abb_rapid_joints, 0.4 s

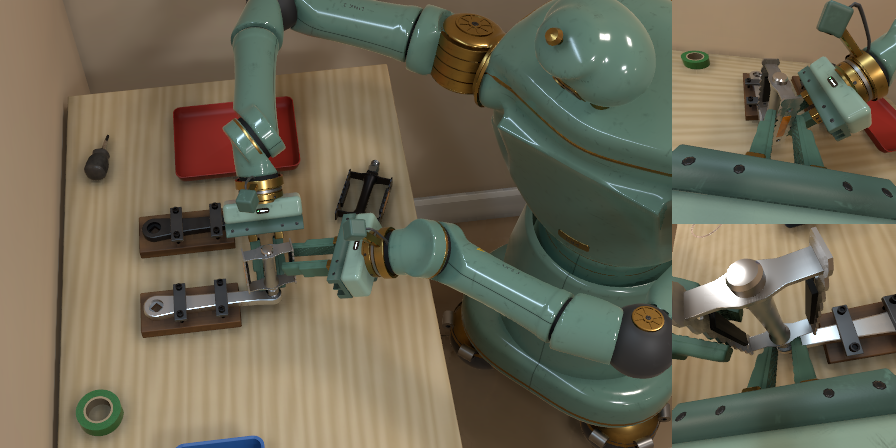R joints 130 74 -101 114 116 -56 7, 617 -267 847, 49 50 -72, 72 -70 0, 18. L joints 122 2 -93 91 57 -35 64, 598 -235 907, 41 -83 -38, -90 -44 1, 21. Torso joints 84. Camera 1229 377 2216, -44 -37 -81, -62 78 -2
T_ROB_R: MoveAbsJ [130.2,73.7,-101.3,114.2,115.9,-56.2,7.5], vmax, fine, tool0;
T_ROB_R: g_MoveTo 17.8;
T_ROB_L: MoveAbsJ [121.9,2.4,-93.5,91.2,57.4,-35.1,64.4], vmax, fine, tool0;
T_ROB_L: g_MoveTo 21.4;
Set_torso [83.8];

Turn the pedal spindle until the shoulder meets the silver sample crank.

T_ROB_R: MoveAbsJ [132.0,73.5,-102.9,120.7,99.4,-56.4,31.8], vmax, fine, tool0;
T_ROB_R: g_MoveTo 8.5;
T_ROB_L: MoveAbsJ [127.9,3.1,-101.2,87.6,72.1,-20.0,46.1], vmax, fine, tool0;
T_ROB_L: g_MoveTo 19.4;
